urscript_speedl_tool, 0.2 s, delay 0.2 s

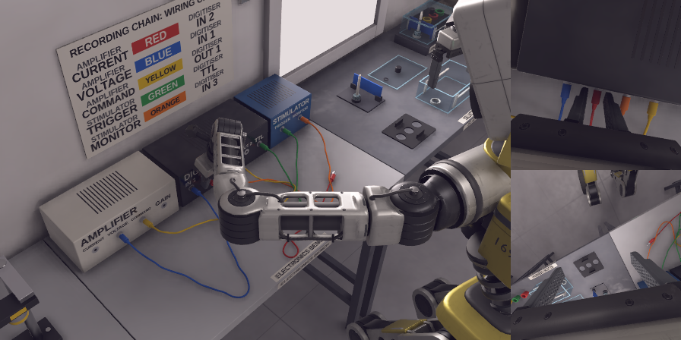R 461 733 1103, 0 100 0, -88 0 -48, 110. L -115 983 1007, -24 94 24, 71 0 70, 27. Base. Camera 1821, 0 69 73, 100 0 0

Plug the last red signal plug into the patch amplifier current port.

speedl(in_tool([0.000, 0.000, 0.000, 0.00, 0.00, 0.00]), a=5) # right
rq_move(0) # right
speedl(in_tool([-0.063, 0.085, -0.144, -0.14, 0.01, 0.37]), a=5) # left
rq_move(193) # left
set_base([0.000, 0.000, 0.00])
